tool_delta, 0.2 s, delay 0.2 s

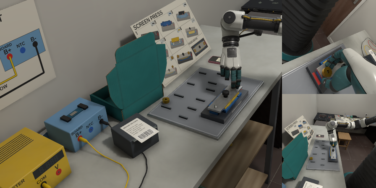R 280 699 1137, -1 100 0, -16 0 -99, 32, tips 15 23 124, 24 70 126, 7 70 125, -10 40 66, -21 39 59. Base. Camera 771, -6 53 85, 99 12 0

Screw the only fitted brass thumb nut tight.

R502499501500501499501t500500500i500499500m500500500r500500499l500500500 B500500500
